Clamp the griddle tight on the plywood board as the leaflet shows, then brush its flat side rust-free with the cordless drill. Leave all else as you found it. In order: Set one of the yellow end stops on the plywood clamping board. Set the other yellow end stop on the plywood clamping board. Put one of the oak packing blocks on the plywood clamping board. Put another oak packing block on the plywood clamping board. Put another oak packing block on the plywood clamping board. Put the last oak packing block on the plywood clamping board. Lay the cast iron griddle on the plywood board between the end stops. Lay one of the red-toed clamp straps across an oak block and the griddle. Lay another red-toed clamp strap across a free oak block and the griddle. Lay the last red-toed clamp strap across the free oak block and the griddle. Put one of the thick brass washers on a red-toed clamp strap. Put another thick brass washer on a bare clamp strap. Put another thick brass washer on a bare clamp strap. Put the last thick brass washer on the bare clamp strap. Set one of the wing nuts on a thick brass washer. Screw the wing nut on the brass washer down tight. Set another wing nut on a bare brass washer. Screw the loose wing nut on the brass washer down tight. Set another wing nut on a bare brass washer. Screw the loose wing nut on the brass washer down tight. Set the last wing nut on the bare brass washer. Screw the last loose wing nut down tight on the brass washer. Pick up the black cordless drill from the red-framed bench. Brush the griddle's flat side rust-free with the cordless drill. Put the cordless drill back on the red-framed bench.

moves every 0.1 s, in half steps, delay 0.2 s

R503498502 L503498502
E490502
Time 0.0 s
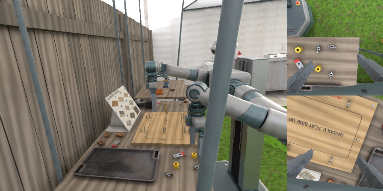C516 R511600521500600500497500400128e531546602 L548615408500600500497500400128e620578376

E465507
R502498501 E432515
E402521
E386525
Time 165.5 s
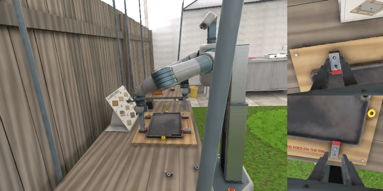C516 R573626570500600500517500598038e532567643 L489640524500600500518500598027e523540454

L502498502
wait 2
R475498531500500500540 L502498502500500500511
R447500563500500502540
R416500595501500504540
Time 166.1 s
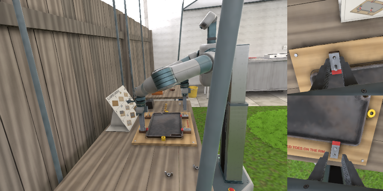C516 R573626570500600500517500598038e532567643 L489641524500600500518500598027e523540454

R401500614499500504529 L503494504
R392498622499500506500e533446667 L502480502
R389498624 L502460500
R387498623501498506500 L502440500
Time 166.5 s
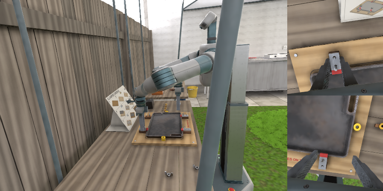C516 R560627584499600500517500598100e533563661 L489641524500600500518500598035e523540454

R387498623501498506500 L502428500
R387498625501498506500 L502430500e503466493
R389500626501500506500 L502440502e500468498
R387500627501500506500 L502460502
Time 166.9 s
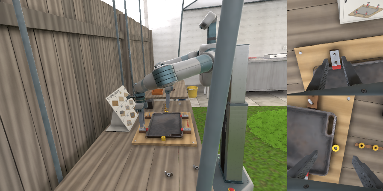C516 R542627603496600500516500599100e540554685 L489632524500600500517500598038e524537452

R389500626501500506500
R387498627501498506500e555468575
R387498627501498508500e548468562
R387498625
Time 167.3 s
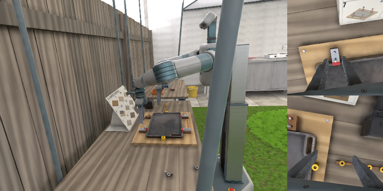C516 R522627626494600501516500599100e553547705 L489626524500600500518500598038e524532451

R389498624501500508500
R387498627
R387498627501500508500
R389498624
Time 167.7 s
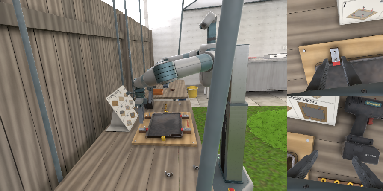C516 R506627643491600501515500599100e558544711 L489626524500600500518500598038e524533451

R389498624501498508500
R389500624
R389500624503498507500e485498486
R387500623e473496475
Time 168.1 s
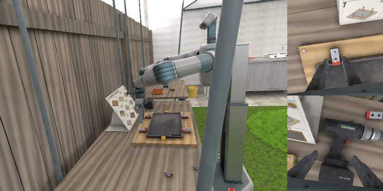C516 R485627665488599501515501599100e561543714 L489626524500600500518500598038e524533451

R387498623501498508500
R388500621
R393506615501500508500
R412526598
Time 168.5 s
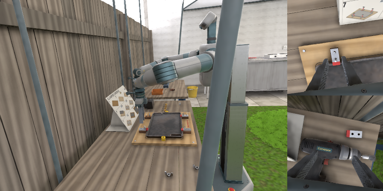C516 R470627683486599501514501599100e558542712 L489626524500600500518500598038e524533451

R432548574503500506500
R458562547
R476562525
R492546510
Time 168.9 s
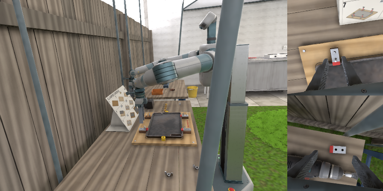C516 R455633699484599501514501599100e550547701 L488626524500600500518500598038e524533451

R498526502
hold
hold
hold
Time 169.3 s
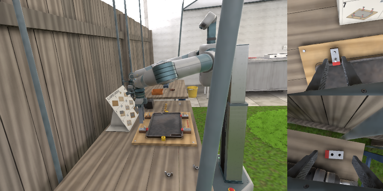C516 R453639700483599502514500599100e548551698 L489626524500600500518500598038e524533451

hold
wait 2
R504496497
L504498499
hold
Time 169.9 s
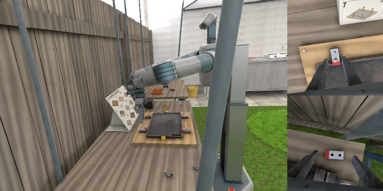C516 R453639700483599502514500599100e548551698 L489626524500600500518500598038e524533451

hold
hold
R504510499500496500482
R504524499500494500500
R504538497500492500500
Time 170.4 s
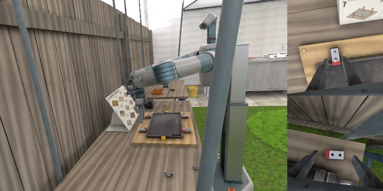C516 R453639700483599502514500599095e548551698 L489626524500600500518500598038e525533451

R504542497500490500500
R504542499500490502500
R506538499500490502500
R504526499 L502498500
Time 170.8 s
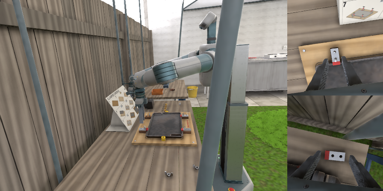C516 R453645700483599502509500600082e547554696 L489626524500600500518500598038e525533451

hold
hold
R504500499500500500475
R504498499
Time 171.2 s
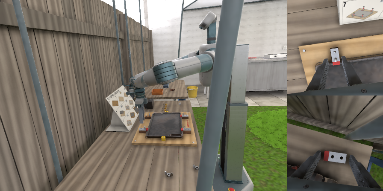C516 R454650700482598501505500600082e547557695 L489626524500600500518500598038e525533451

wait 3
R504498499500500500492
hold
hold
R504470499
R504442499
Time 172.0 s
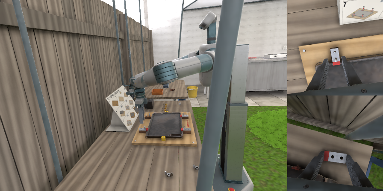C516 R454650700482598501505500600063e547557695 L489626524500600500518500598038e525533451

R502410500
R504392497
R507380493500498500500
R512380479500492500500
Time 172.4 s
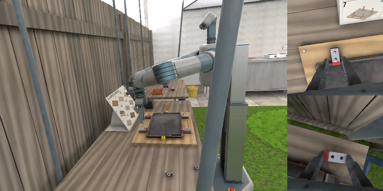C516 R454641700482598501506500600063e548553698 L489626524500600500518500598038e525533451

R525396449500482500500
R538418411500468498500
R551448379500458498500
R559472359498450498500
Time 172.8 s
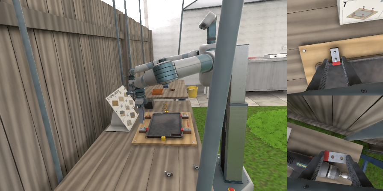C516 R456622693482598500498499600063e552542706 L489626524500600500518500598038e525533451

R563488346498446498500
R566496343498444498500
R566498341498444500500e487502486
R568500341498444500500e480502477
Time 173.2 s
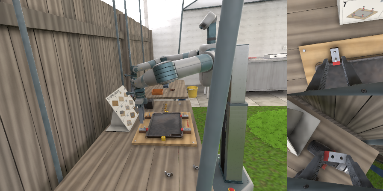C516 R464619674483598496474499597063e554540708 L489626524500600500518500598038e525533451

R568500339498444498500e474500470
R568500339500444498500
R568498341500442498500
R568498343500442500500
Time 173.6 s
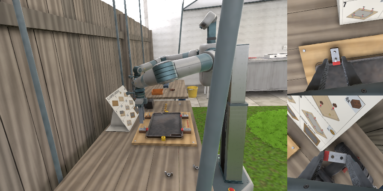C516 R475619645485598490443500582063e551540705 L489626524500600500518500598038e524532451

R566498343498444500500
R568498343498444500500
R567498345498444498500
R567498345500444498500
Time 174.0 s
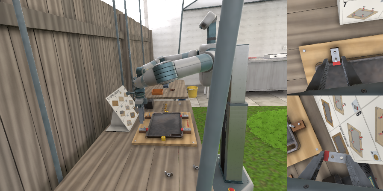C516 R484619624488598487423499564063e546541699 L489626524500600500518500598038e524533451

R567500347500446498500e448506408
R564506354500448500500e452508405
R556524376498456500500e462518416
R545546404498464500500
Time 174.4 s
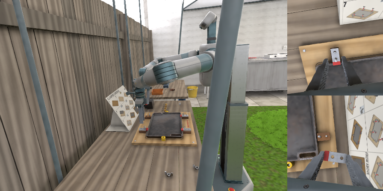C516 R494620599494599484407500537063e539542686 L489626524500600500518500598038e524533451

R529560440498476500500
R518560468
R510542486
hold
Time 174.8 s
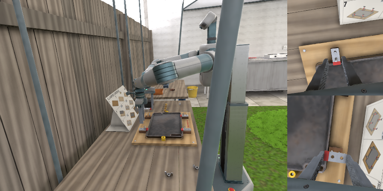C516 R500628583497598483402500519063e533547673 L489626524500600500518500598038e524533451

hold
hold
hold
hold
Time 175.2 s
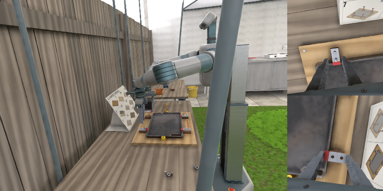C516 R501631583497598483402500518063e533549673 L489626524500600500518500598038e524533451

R502498502
hold
R501500504
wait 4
R502498502
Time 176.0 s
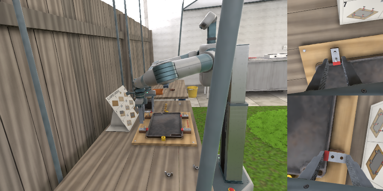C516 R501631583497598483402500518063e533549673 L489626524500600500518500598038e524533451

R502504500
R502508500
R502510500
R502510502
R502512502
R502512502
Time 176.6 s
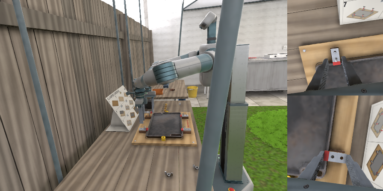C516 R501633583497598483402500518063e534550672 L489626524500600500518500598038e524533451

R502512502
R502512502
R502512502
R502512502
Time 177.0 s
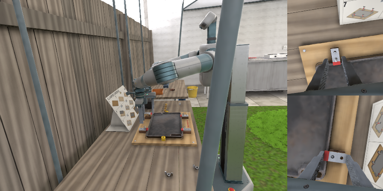C516 R501635583497598483402500518063e534552672 L489626524500600500518500598038e524533451

R502512502
R502512502
R502512502
R502512502
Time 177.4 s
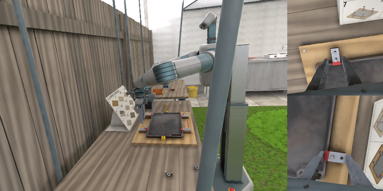C516 R501637583497598483402500518063e534553672 L489626524500600500518500598038e524533451

R502512502
R502508502
R502504502
hold
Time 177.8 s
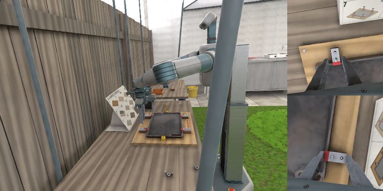C516 R501640583497598483402500518063e534555672 L489626524500600500518500598038e524533451

hold
hold
R502498502500500500511
hold
hold
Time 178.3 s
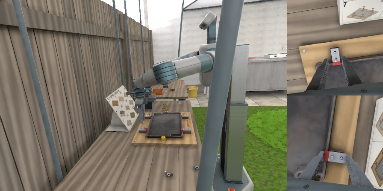C516 R501640583497598483402500518063e534555672 L489626524500600500518500598038e524533451

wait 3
R502484502
R505460503
R514436520500500500486
R532422549504500499500
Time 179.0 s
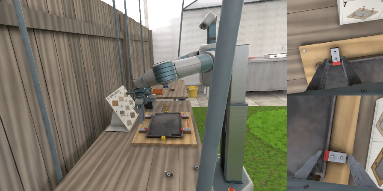C516 R501639583497598483402500518074e534555672 L489626524500600500518500598038e524533451

R552432584506500499500
R570454615508500499500
R583478637510502498500e556468614
R588492646510502498500
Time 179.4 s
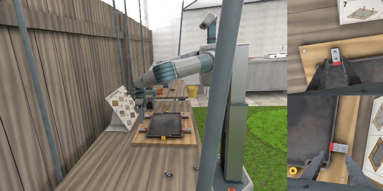C516 R505629591497599485402500518060e536548678 L489626524500600500518500598038e524533451

R591498650509502496500
R593500651509502496500
R593500651511500496500
R593500651511500496500e601480607
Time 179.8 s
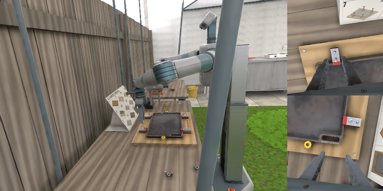C516 R521627616497599490402499519060e549543702 L489626524500600500518500598038e525533451

R593500650511502496500e609476604
R593500650511502496500
R586512636510502498500
R575532616508502499500
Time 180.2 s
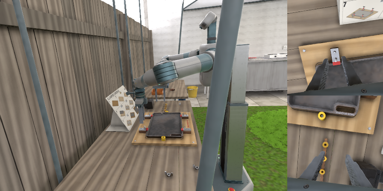C516 R533627637499600495402500520060e562541715 L489626524500600500518500598038e525533451

R555550585507500497500
R534562553506500497500
R517554527
R508536513
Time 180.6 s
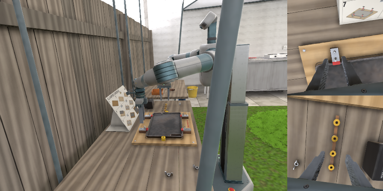C516 R544634656500600499402500520060e581542728 L489626524500600500518500598038e524533451

hold
R504504501
hold
hold
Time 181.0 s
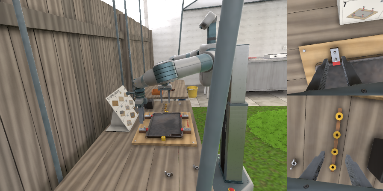C516 R545638657500600500402500520060e582544729 L489626524500600500518500598038e524533451

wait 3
R500498498
hold
R500498498
R502498498
hold
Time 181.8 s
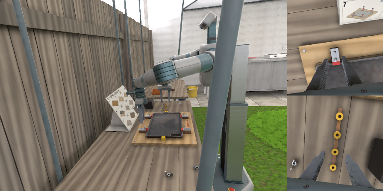C516 R545638657500600500402500520060e582545729 L489626524500600500518500598038e524533451

hold
R502512500500500500482
R502526498e493512495
R504538497e491514494
R504542497
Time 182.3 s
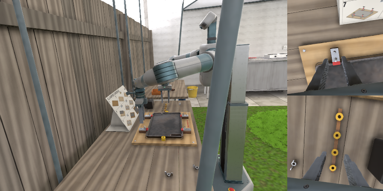C516 R545639657500600500402500520042e582545728 L489626524500600500518500598038e524533451

R504542497
R504540497
R504528497
R502516500
